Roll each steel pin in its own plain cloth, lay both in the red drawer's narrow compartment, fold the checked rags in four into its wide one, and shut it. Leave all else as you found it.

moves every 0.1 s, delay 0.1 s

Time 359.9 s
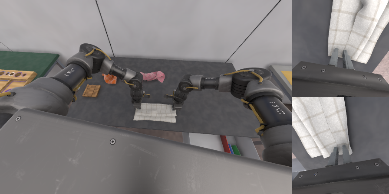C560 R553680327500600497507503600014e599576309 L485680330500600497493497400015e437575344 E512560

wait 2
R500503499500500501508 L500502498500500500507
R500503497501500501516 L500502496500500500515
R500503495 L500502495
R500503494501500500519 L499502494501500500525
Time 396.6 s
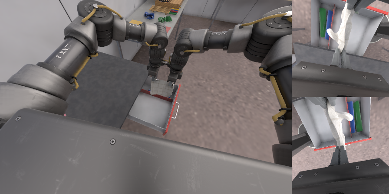C560 R540633350500600500537500593003e584536317 L513633361501600500463500407008e458541344 E512560

hold
R501514506501500500500 L500514506501500500500
R503528512502500499500 L502528512502500500500
R504537516502500499500 L504538516502500499500
R505538517503500499500 L504538518503500499500
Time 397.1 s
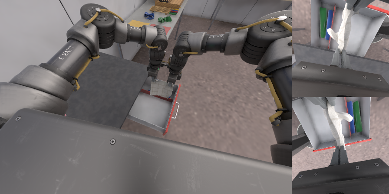C560 R541639353500600501537499593003e582543318 L513639364501600501463501407007e461548345 E512560

R504537515503500499500 L503537515503500499500
R504537512503500499500 L503537513503500499500
R503536511503500499500 L503536511503500499500
R503537510503500499500e488525500 L503537510503500499500
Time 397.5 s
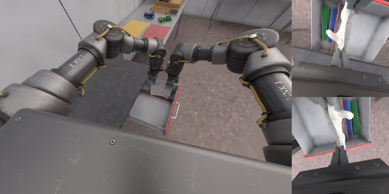C560 R542654359501600504537496593003e578554319 L515654370503600504463504407007e465558342 E512560

R503539509503500498500 L503538509504500499500
R503539508504500498500 L503539509504500499500
R503539507504500498500 L503539508504500499500
R503538507504500499500 L503538507504500499500
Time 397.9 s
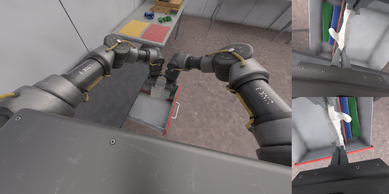C560 R543669362503600508537491593003e573565318 L516668373504600508463509407007e469569339 E512560

R503536506504500499500 L503536505504500499500
R501533504504500499500e492531493 L502534503504500499500
R499529498e494530493 L500530499
R497526492e498527492 L497526493
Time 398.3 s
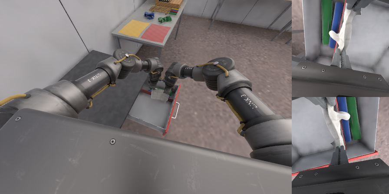C560 R544682364504599512537487592003e569576316 L517682375505599512463513408007e473580334 E512560

R495522486e501521493 L495522487
R493520482 L493520482
R492517480 L492518480
R491516478 L491517478
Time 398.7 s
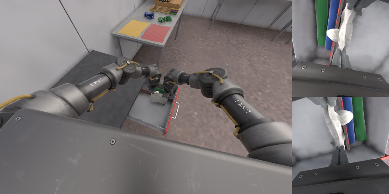C560 R542691359505599513537486592003e569584313 L515691370505599513463514408007e470585334 E512560

R490515477 L490516476
R490516475 L490514475
R490515475 L490515475
R491516475 L490516475
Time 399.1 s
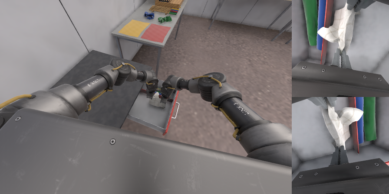C560 R538697350505599513537486592003e571588311 L511697361505599513463514408007e463588334 E512560

R491516476 L491517476
R491515478e497510495 L491515478
R494510485e496506498 L494510485
R497504493 L497504493
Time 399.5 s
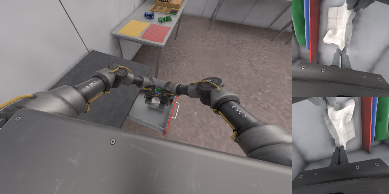C560 R534703341505599513536487592003e570592309 L508703352505599513463514408007e459592334 E512560

R500501499
hold
hold
hold
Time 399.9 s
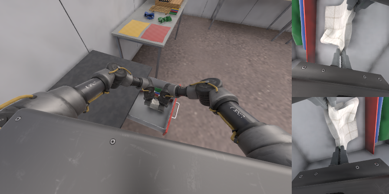C560 R534704340505599513537487592003e570592309 L507703351505599513463514408007e459592334 E512560

hold
R497506491 L496507491
R493512482 L493513482
R491516477 L491516477
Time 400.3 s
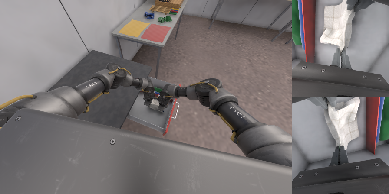C560 R533706337505599513537487592003e570594308 L506706348505599512463513408007e458594333 E512560

R491514478 L491514479
R492512480 L492513480
R493511481 L493512481
R493510483 L494510483
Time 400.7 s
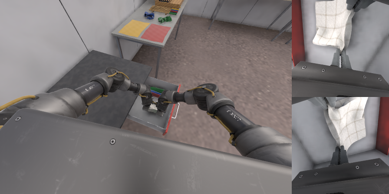C560 R530711329505599513537486592003e569599306 L503711340505599513463514408007e455598331 E512560

R494509484 L494509484
R494508486e499511493 L494507486
R495506487e501511493 L495506488
R497504492e501508495 L497504492
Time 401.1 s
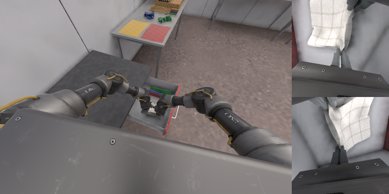C560 R527714323505599513537486592003e568603303 L501714334505599513463514408007e453601330 E512560

hold
hold
hold
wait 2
R499502496499501500500 L498502496498500500500
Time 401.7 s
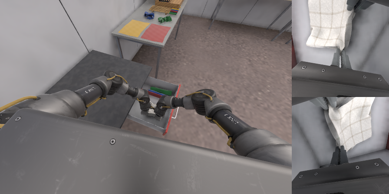C560 R527714323505599513537487592003e569603303 L501714334505599513463514408007e453601330 E512560

R498503493497501501514 L497503493497500501500
R497503493496500501505 L497503493497500501500
R498501496497500501509 L498501495497500501505
R498500496498500501500 L499500496
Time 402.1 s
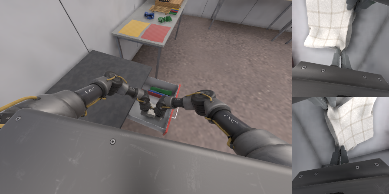C560 R526715321504600509537490592009e568604302 L500715332504599509463510408007e453602329 E512560

R499500496498500501511 L499500497498500501512
R499500497498500501500 L499500496498500501500
R499500497498500501506 L499500497498500501505
R498500497 L499500496498500501500
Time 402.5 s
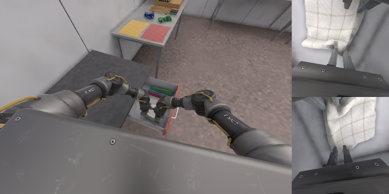C560 R526715319503600506537493593023e568604302 L499715330503600507463507407024e453602329 E512560

R498500497498500501503 L499500497498500501503
R498499497498500501500 L499499497498500501500
R499498496497500501503 L499498497497500501504
R499497496496500501500 L499497496496500501500
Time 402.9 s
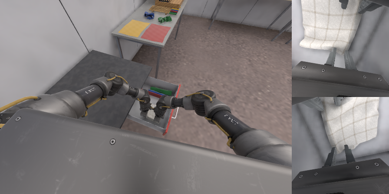C560 R525715318501600504537496593030e569604302 L499715329502600504463504407031e453602329 E512560

R499497497496500501500 L498497496497500501500
R499498498498500501500 L499498498498500501500
hold
hold
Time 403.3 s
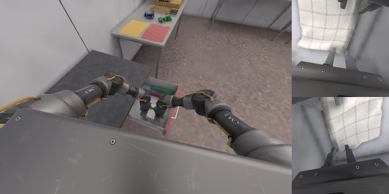C560 R525714317500600500537500593030e569604302 L498714328501600500463500407031e454601329 E512560

hold
R500493499500500500503 L499493499500500500503
R500486499500500500505 L499486499500500500504e497489507
R500480499 L499480499e496485510
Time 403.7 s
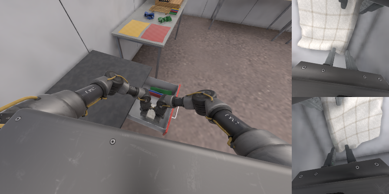C560 R525713317500600500537500593035e570602303 L498713328501600500463500407031e453600331 E512560

R499478499 L500478499500500500505
R500475500 L500475500
R501471502500500500504 L500471501
R501468503 L501468503
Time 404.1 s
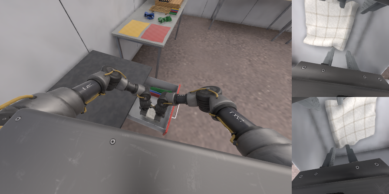C560 R525704317500600500537500593039e574597306 L498704328501600500463501407037e450594335 E512560

R502466504e509477512 L502466505500500500504
R502464505 L503465505
R503463505499500500503 L502463506
R504463505 L500462506e497473511
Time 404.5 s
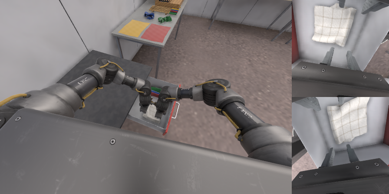C560 R526690318500600500537500593042e578588310 L499690329501600501463501407041e448585339 E512560

R506464504 L498463507499500501503e496471511
R509463503 L495463508e493472510
R512462502500500500503 L493462509e488471510
R515461502e515467507 L490461511500500500500
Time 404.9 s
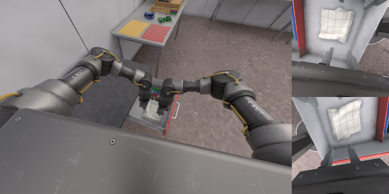C560 R528676320500600500537500593045e583579313 L498676332500600500463500407044e445574343 E512560

R515463501e514463507 L489463511
R511475500e507469506 L493475507
R505489499e502485503 L496490503
Re499497501
